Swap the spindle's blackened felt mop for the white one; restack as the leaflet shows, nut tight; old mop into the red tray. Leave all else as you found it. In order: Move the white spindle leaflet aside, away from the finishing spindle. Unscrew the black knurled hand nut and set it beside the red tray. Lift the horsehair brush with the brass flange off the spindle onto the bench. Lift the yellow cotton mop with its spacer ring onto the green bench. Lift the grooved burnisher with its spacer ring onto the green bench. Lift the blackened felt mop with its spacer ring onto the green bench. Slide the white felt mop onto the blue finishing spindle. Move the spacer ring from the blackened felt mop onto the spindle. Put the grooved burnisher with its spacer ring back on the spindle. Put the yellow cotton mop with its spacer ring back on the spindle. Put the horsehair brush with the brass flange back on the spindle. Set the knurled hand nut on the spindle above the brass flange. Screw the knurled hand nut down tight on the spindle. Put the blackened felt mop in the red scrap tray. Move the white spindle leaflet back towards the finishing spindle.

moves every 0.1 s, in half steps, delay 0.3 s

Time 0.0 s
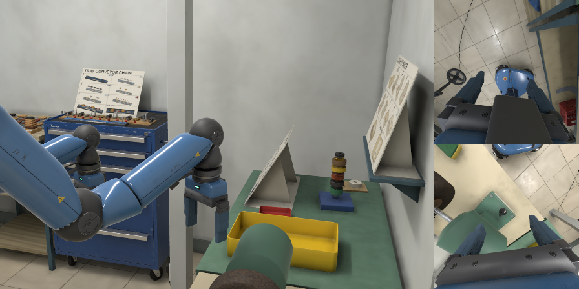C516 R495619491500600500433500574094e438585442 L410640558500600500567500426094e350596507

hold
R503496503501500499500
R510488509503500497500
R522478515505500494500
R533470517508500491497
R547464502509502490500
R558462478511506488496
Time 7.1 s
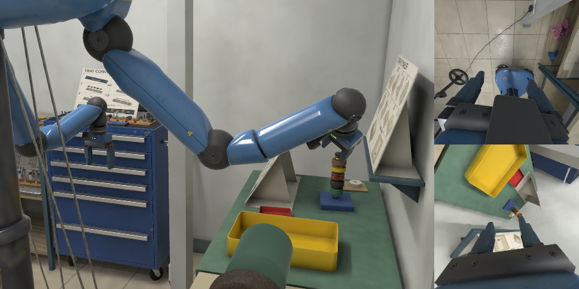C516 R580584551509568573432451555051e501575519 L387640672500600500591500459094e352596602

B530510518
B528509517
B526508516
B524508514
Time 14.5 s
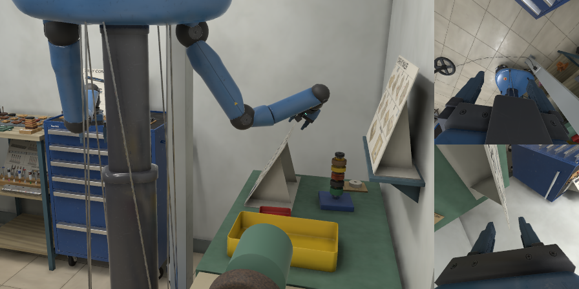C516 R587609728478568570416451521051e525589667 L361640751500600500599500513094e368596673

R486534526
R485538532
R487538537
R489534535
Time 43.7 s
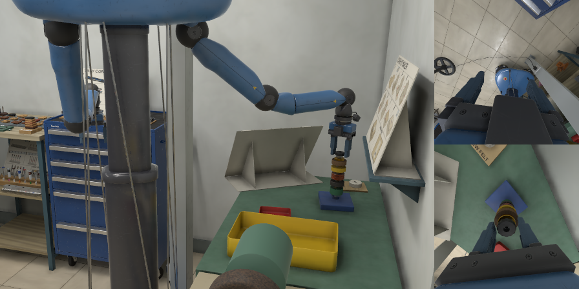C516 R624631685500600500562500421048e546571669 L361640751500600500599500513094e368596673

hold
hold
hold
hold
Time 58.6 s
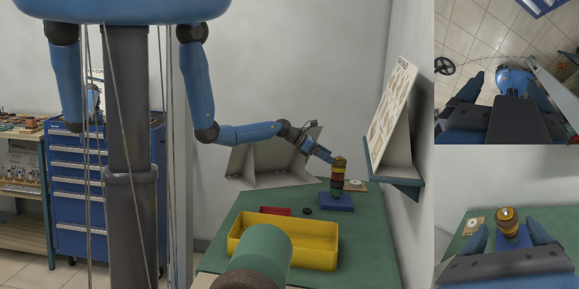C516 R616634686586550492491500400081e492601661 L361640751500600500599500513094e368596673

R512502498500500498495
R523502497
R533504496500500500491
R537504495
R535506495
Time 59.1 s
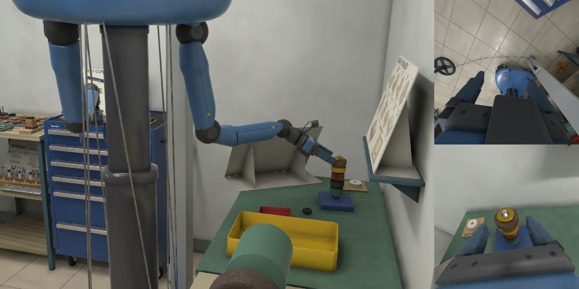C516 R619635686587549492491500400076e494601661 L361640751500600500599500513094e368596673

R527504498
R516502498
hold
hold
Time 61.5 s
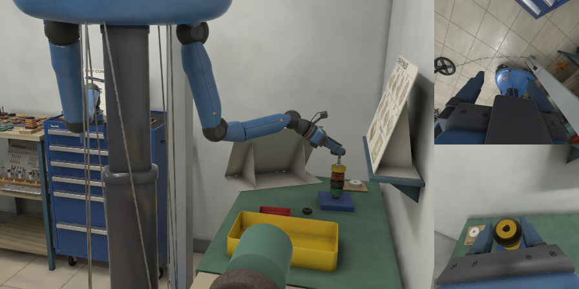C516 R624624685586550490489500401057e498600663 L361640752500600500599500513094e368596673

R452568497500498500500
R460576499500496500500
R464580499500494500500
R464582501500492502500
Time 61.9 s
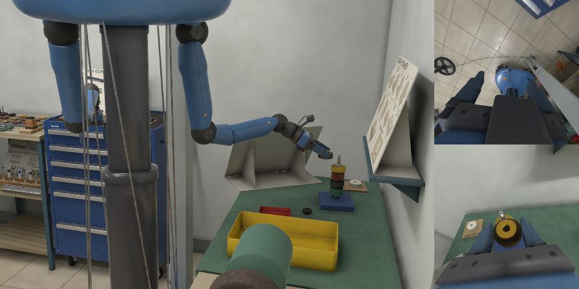C516 R610633684586549487485501401057e485602659 L361640752500600500599500513094e368596673

R462580501500494502500
R462580501500494500500
R465580501500494500500
R468578500500494500500
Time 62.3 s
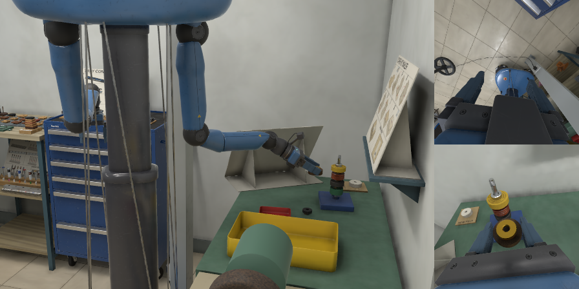C516 R602651684586550491490500401057e480602656 L361640751500600500599500513094e368596673

R474570500500494500500
R482558500
R490540501
R496524501
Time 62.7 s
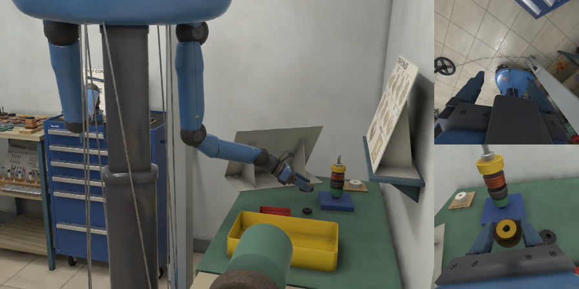C516 R594668684587549495494500400057e480602656 L361640752500600500599500513094e368596673

R498512500
hold
R500498498500498500500
hold
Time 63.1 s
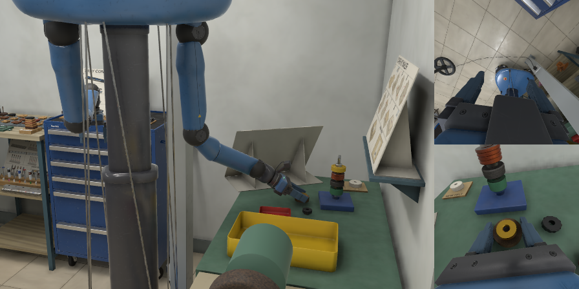C516 R592676684587550496495500400057e482602657 L361640752500600500599500513094e368596673

hold
R498502500
R498506500
R500510500
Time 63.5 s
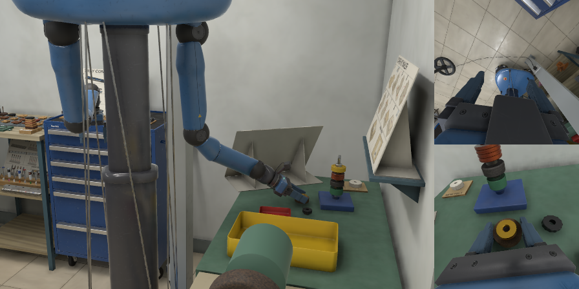C516 R592676684587550497496500400057e482602657 L361640751500600500599500513094e368596673

R500514500
R498514500
R500508500500500500514
R500504500
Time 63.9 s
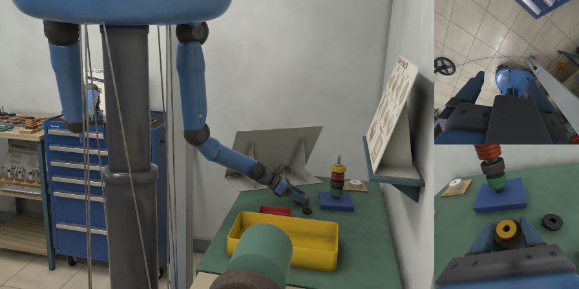C516 R592678684587550497496500400057e483602658 L361640752500600500599500513094e368596673

hold
hold
hold
hold
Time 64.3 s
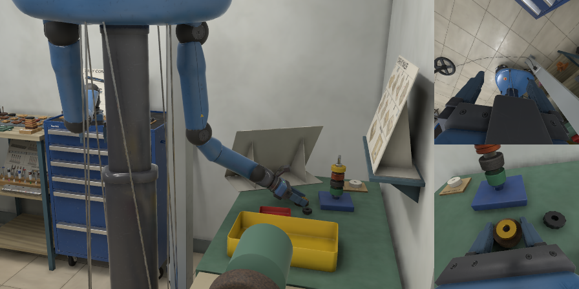C516 R592680684587550497496500400057e484602658 L361640751500600500599500513094e368596673

hold
hold
R496488499
R494472499
R496452501502502500500
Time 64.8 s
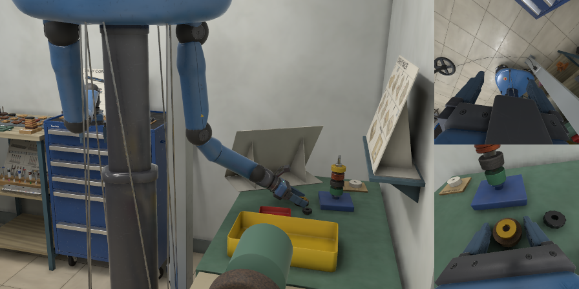C516 R592680684587550497496500400071e484602658 L361640752500600500599500513094e368596673

R506434503500502500503
R528424504500502500500
R550422503500502500506
R566422503500504500500
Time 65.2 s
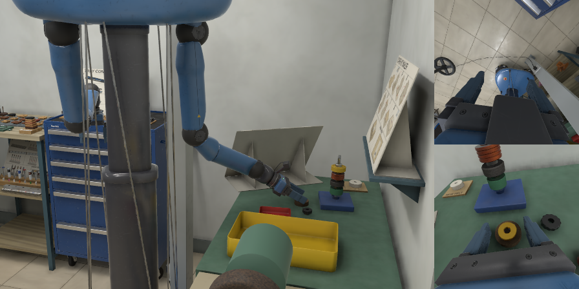C516 R591672684587550496495501400071e478602655 L361640751500600500599500513094e368596673

R572424506500504500503
R572426506500504498500
R562432504
R546448502500502500500
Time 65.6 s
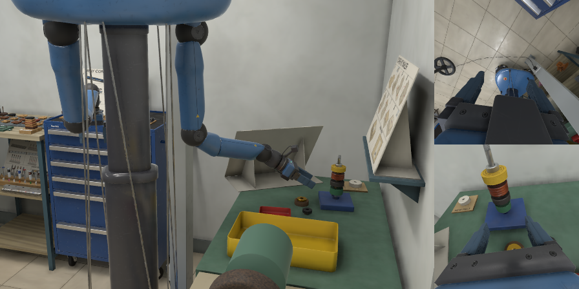C516 R603655685586550494493501400079e484602658 L361640751500600500599500513094e368596673

R528466500
R512484500498502500500
hold
R500500500500500500500
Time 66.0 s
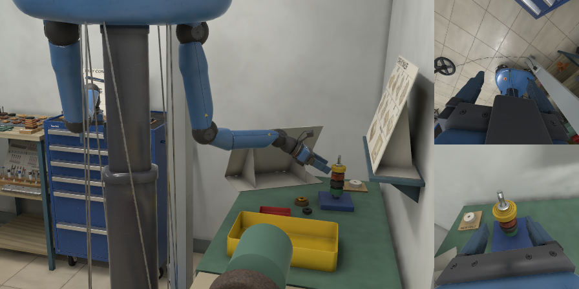C516 R615643686586550493491501400079e491601661 L361640752500600500599500513094e368596673

R500500500
hold
hold
R506502499
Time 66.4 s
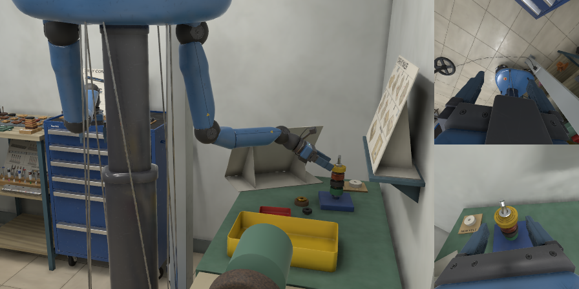C516 R616641686586550492491500400079e492601661 L361640752500600500599500513094e368596673

R512502498500500500496
R525502497
R535504499500500500492
R539506497
R535506497
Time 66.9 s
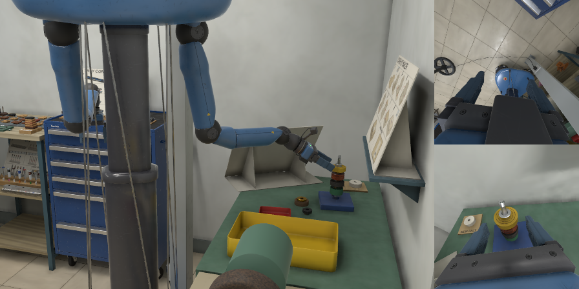C516 R618642686586550492491500400079e495601662 L361640751500600500599500513094e368596673

R527502498
R516500498
R506500499
hold
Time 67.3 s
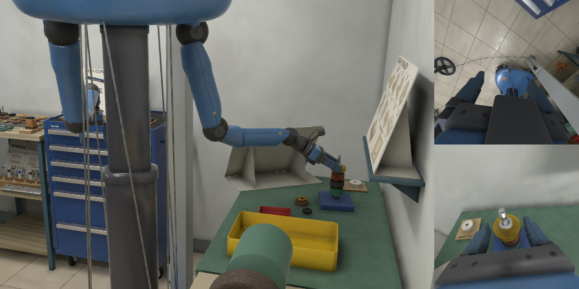C516 R626643685586550492491500400071e502599664 L361640752500600500599500513094e368596673

hold
R500500500500500500479
hold
hold
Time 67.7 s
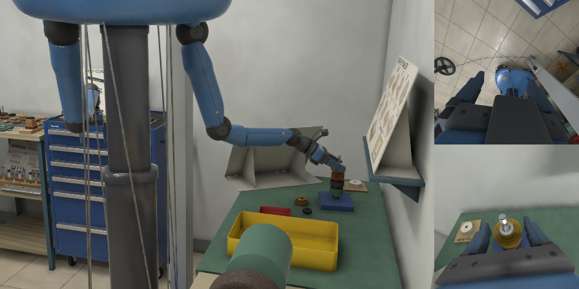C516 R627643685586550492491500400071e503599664 L361640751500600500599500513094e368596673

hold
hold
hold
R500500498500500500492
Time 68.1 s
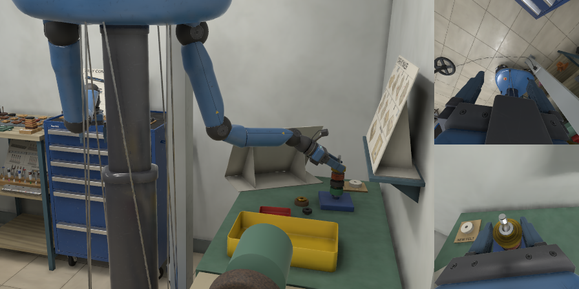C516 R627643685586550492491500400058e503599664 L361640751500600500599500513094e368596673

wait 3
R498490500
R498476500
R500456500
R500442500
R496432501
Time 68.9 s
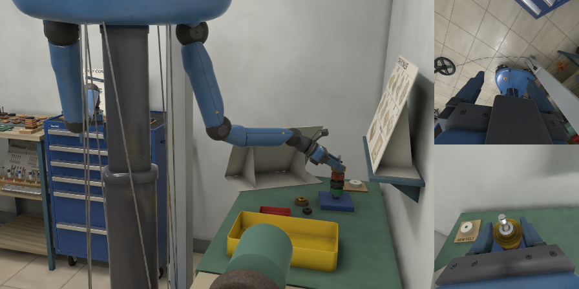C516 R627642685586550492491500400057e502599664 L361640752500600500599500513094e368596673

R491430507
R478446515500498500500
R460470527500494500500
R447502533500494500500
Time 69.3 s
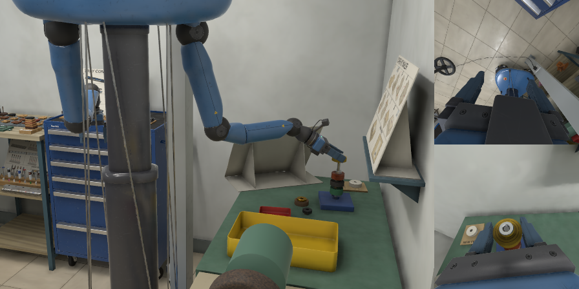C516 R627629685586550492490500400057e501599663 L361640751500600500599500513094e368596673

R441530536500494498500
R441552532500494498500
R446566529500494500500
R448572525500494502500
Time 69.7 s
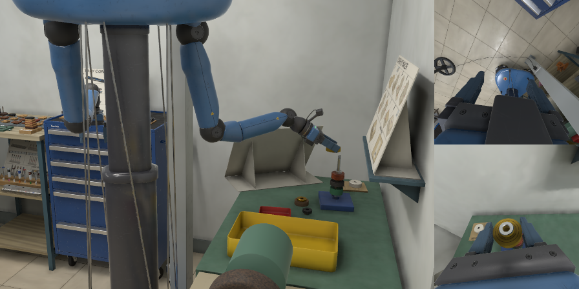C516 R618625691587550495494500400057e493601662 L361640751500600500599500513094e368596673

R448572523500494500500
R448572523502494500500
R446572523
R446574523500496500500
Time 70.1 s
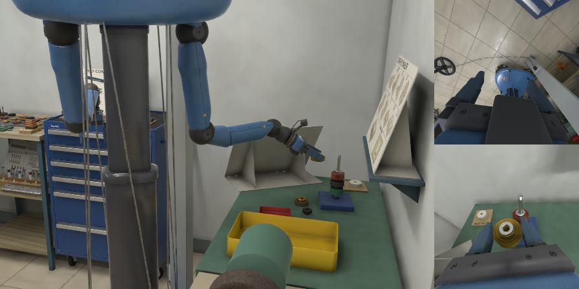C516 R606640698587550499498500400057e485602659 L361640751500600500599500513094e368596673

R448574523500494500500
R450574523500494502500
R453572522500496500500
R461566517500496500500
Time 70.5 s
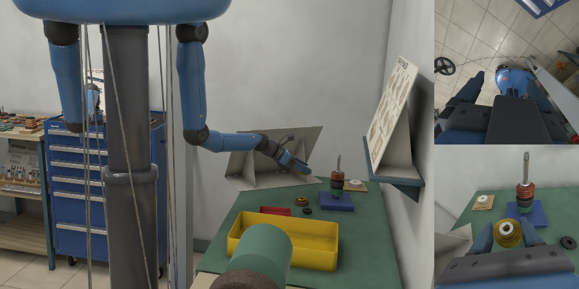C516 R594656703587549502502500400057e481602657 L361640751500600500599500513094e368596673

R472558512
R485542506
R494524503
R498512500
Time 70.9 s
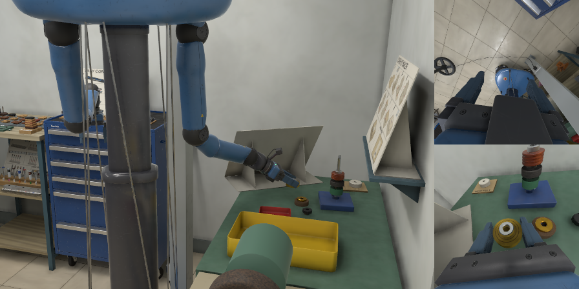C516 R585670707587549504505500400057e482602658 L361640751500600500599500513094e368596673

hold
hold
hold
R500502500
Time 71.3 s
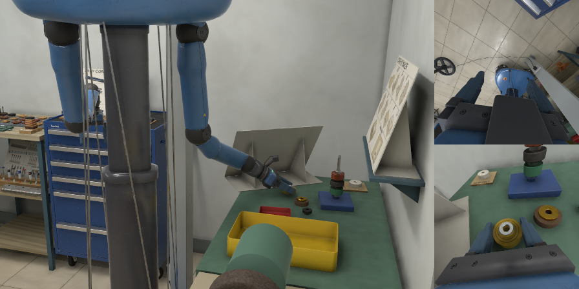C516 R583676708587550505505500400057e484602660 L361640752500600500599500513094e368596673

R500506500
R500510500
R500514500
R500512500
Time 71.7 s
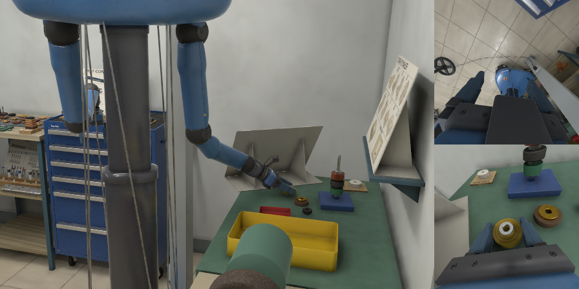C516 R583677708587550505505500400057e484602661 L361640751500600500599500513094e368596673

R498510500500500500514
hold
hold
hold
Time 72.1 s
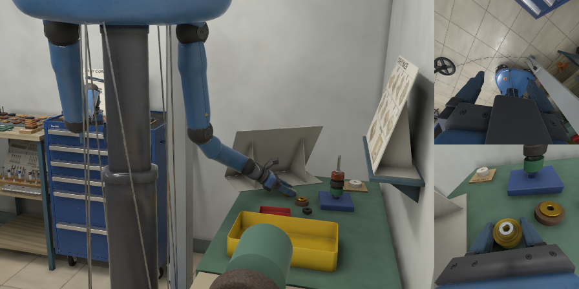C516 R583680708587550505505500400057e485602662 L361640752500600500599500513094e368596673

hold
hold
R498488500
R494474497
R495460493
